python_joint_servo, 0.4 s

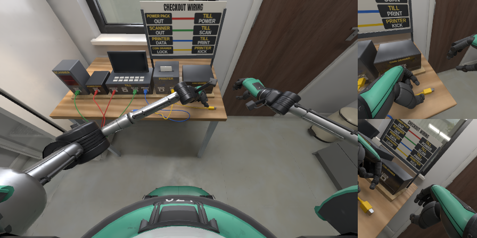R joints 24 69 -36 108 21 -20 48, 572 -288 895, 49 13 -86, 83 23 51, 31, tips 15 24 125, 21 69 125, 4 70 125, -12 70 121, -28 71 109. L joints 54 13 -66 86 26 -52 78, 542 -142 858, -1 -56 -83, -100 2 0, 14, tips 15 -27 125, 15 -67 125, 7 -44 74, -10 -41 66, -21 -40 59. Torso joints 261. Base. Head 0 49. Camera 123 0 1304, 58 0 -82, 0 -100 0
right.servo_j([0.420, 1.210, -0.630, 1.889, 0.374, -0.340, 0.843])
right.gripper.move(0.031)
right.move_thumb(0.015, 0.024, 0.125)
right.move_index(0.021, 0.069, 0.125)
right.move_middle(0.004, 0.070, 0.125)
right.move_ring(-0.012, 0.070, 0.121)
right.move_little(-0.028, 0.071, 0.109)
left.servo_j([0.944, 0.227, -1.159, 1.496, 0.456, -0.911, 1.368])
left.gripper.move(0.014)
left.move_thumb(0.015, -0.027, 0.125)
left.move_index(0.015, -0.067, 0.125)
left.move_middle(0.007, -0.044, 0.074)
left.move_ring(-0.010, -0.041, 0.066)
left.move_little(-0.021, -0.040, 0.059)
torso.move(0.261)
base.move(0.000, 0.000, 0.000)
head.move(-0.001, 0.849)

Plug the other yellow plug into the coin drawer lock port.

right.servo_j([0.415, 1.211, -0.627, 1.890, 0.372, -0.338, 0.847])
right.move_index(0.021, 0.070, 0.125)
right.move_ring(-0.012, 0.069, 0.121)
right.move_little(-0.028, 0.072, 0.109)
left.servo_j([0.942, 0.188, -1.173, 1.422, 0.466, -0.860, 1.334])
left.move_thumb(0.015, -0.026, 0.124)
left.move_index(0.015, -0.067, 0.126)
left.move_ring(-0.010, -0.041, 0.065)
head.move(-0.003, 0.848)
